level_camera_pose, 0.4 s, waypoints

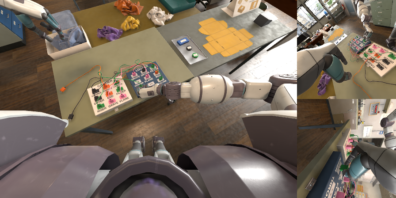R -50 621 330, -37 60 70, -90 -6 -43, 9, tips 21 37 153, 24 76 155, 9 56 79. L -462 343 462, -1 100 0, -96 -1 -26, 19, tips 21 -31 153, 22 -86 155, 9 -55 93. Base. Head 0 69. Camera 696, 0 93 36, 100 0 0
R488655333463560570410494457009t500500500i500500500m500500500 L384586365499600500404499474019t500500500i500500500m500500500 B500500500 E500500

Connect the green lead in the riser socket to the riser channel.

R488658333463561570410494457000t506517496i503481494 L385586366499600500404499474019t500501501 B500500499 E500498
